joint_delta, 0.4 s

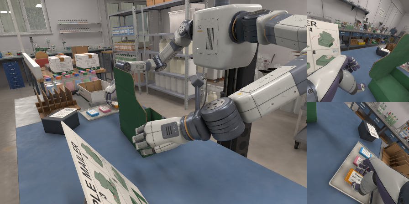R joints 18 49 -24 102 46 -66 11, 531 -319 37, -10 -3 -99, 96 25 -10, 34, tips 15 23 124, 21 73 125, 4 73 125, -13 72 121, -28 73 109. L joints 72 72 -98 85 -15 33 146, 565 315 149, -5 -78 -62, -99 12 -7, 49, tips 15 -15 124, 21 -79 125, 4 -78 125, -13 -79 122, -28 -81 109. Torso joints 778. Base. Camera 743 761 428, -37 -86 -35, -91 41 -5

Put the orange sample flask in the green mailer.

R584526487546642422357485t501509499i500494500m500497500r500498500l500496500 L481468510460563447553501t500500500r500500500l500500500 B500500500
